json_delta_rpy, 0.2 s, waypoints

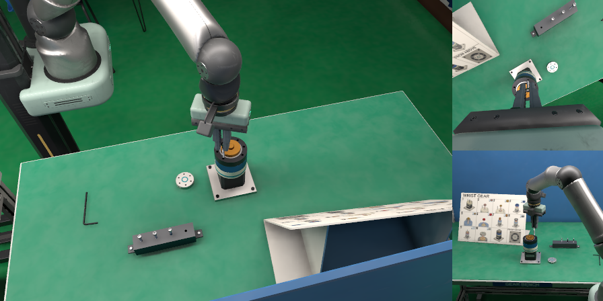R 389 -466 195, 0 0 -100, -91 42 0, 7. Camera 291 -962 827, 13 60 -79, 97 -23 -2

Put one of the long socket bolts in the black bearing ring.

{"arm": {"position": {"x": 0.0, "y": 0.0, "z": -1.2}, "grip": 0.00}}
